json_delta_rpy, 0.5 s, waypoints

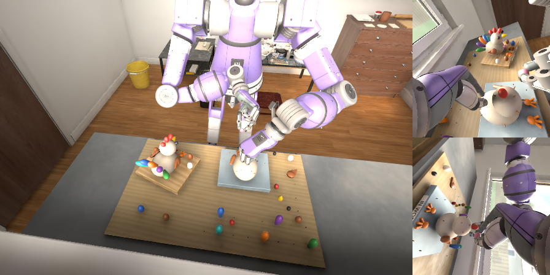R 324 44 191, 82 -28 -51, 40 91 14, 2, tips 16 35 124, 16 59 125, 7 44 68, -10 41 60. L 427 71 141, -11 0 -99, -50 86 6, 0, tips 15 -36 125, 16 -58 126, 6 -44 75, -10 -40 66. Base. Camera 911 -11 728, -69 -10 -72, -14 99 0

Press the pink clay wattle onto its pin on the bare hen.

{"right": {"position": {"x": -21.9, "y": 19.9, "z": -58.9}, "rotation": {"roll": -13.5, "pitch": -8.6, "yaw": 15.3}, "grip": 0.00, "thumb": {"thumb_x": -0.3, "thumb_y": 3.9, "thumb_z": -0.9}, "index": {"index_x": 0.0, "index_y": -3.0, "index_z": -0.9}, "middle": {"middle_x": -0.1, "middle_y": -0.1, "middle_z": 0.2}, "ring": {"ring_x": 0.0, "ring_y": -0.5, "ring_z": 0.3}}, "left": {"position": {"x": 0.0, "y": -0.2, "z": -0.3}, "thumb": {"thumb_x": 0.1, "thumb_y": -0.1, "thumb_z": 0.0}, "index": {"index_x": 0.0, "index_y": -0.2, "index_z": 0.1}, "middle": {"middle_x": 0.0, "middle_y": 0.7, "middle_z": -0.5}, "ring": {"ring_x": 0.0, "ring_y": 0.0, "ring_z": -0.1}}, "base": {"forward": 0.0, "left": 0.1, "turn_left": 0.0}}
